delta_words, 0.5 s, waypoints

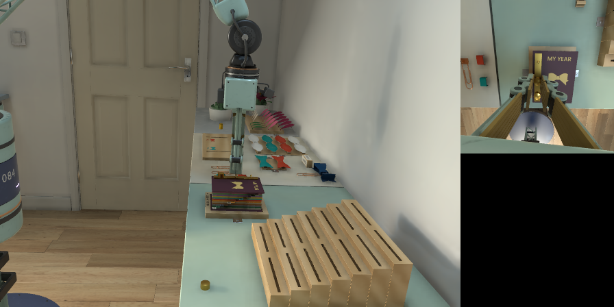R 37 354 1037, 0 100 0, -6 0 -100, 16. Base. Camera 466, 2 30 95, 100 -6 0

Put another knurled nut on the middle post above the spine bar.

R down 1 near 1 tipaway 0 close 16 B500500500
